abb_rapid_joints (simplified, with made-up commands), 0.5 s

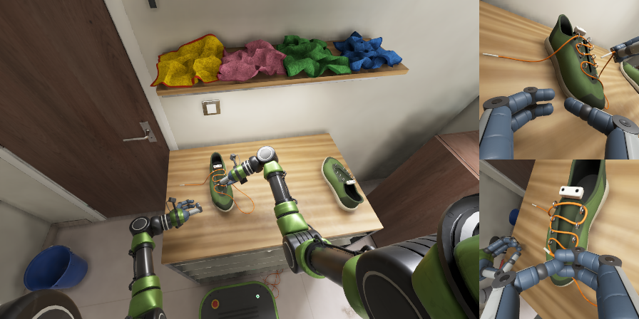R joints -4 14 81 67 -97 69, 562 -16 1010, 18 51 -84, 45 -80 -39, 0, tips 0 -3 126, 12 3 129, -12 2 128. L joints 16 -6 82 83 -90 26, 508 124 954, 65 -57 -50, -40 -82 41, 13, tips 0 15 129, 12 -14 131, -12 -15 131. Torso joints 790. Base. Camera 107 -10 1787, 59 -9 -80, -15 -99 0
T_ROB_R: MoveAbsJ [-4.0,14.1,81.1,67.4,-96.8,68.8], v10, fine, tool0;
T_ROB_R: g_MoveTo 0.0;
T_ROB_R: Set_thumb [0.0,-2.7,126.1];
T_ROB_R: Set_index [11.5,2.8,129.0];
T_ROB_R: Set_middle [-11.5,2.0,128.5];
T_ROB_L: MoveAbsJ [16.0,-6.0,82.3,82.9,-90.4,26.0], v10, fine, tool0;
T_ROB_L: g_MoveTo 12.7;
T_ROB_L: Set_thumb [0.0,15.4,129.2];
T_ROB_L: Set_index [11.5,-14.2,130.6];
T_ROB_L: Set_middle [-11.5,-14.5,130.6];
Set_torso [789.5];
Set_base [0.0,0.0,0.0];

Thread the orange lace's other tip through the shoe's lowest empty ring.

T_ROB_R: MoveAbsJ [-4.4,13.4,81.4,65.9,-93.9,69.6], v20, fine, tool0;
T_ROB_R: Set_thumb [0.0,5.8,119.9];
T_ROB_R: Set_index [11.5,-5.0,123.8];
T_ROB_R: Set_middle [-11.5,-4.5,124.1];
T_ROB_L: g_MoveTo 13.0;
T_ROB_L: Set_thumb [0.0,15.5,129.1];
T_ROB_L: Set_index [11.5,-14.1,130.4];
T_ROB_L: Set_middle [-11.5,-14.3,130.1];
